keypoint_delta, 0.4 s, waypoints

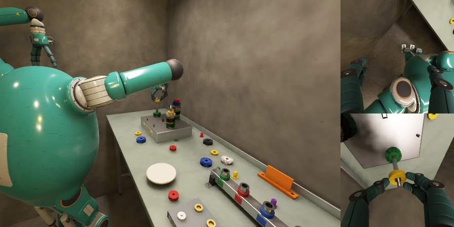R -79 285 1132, -26 91 34, -92 -13 -37, 30, tips 0 -25 145, 12 25 147, -12 19 145. L -674 62 927, 0 100 0, 94 0 -35, 126, tips 0 75 145, 12 -74 147, -12 -74 147. Base. Camera 489, 1 33 94, 100 -3 0

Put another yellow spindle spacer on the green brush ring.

R500552500486498494514502505t500508498i500490498m500498499 L500500500 B500500500
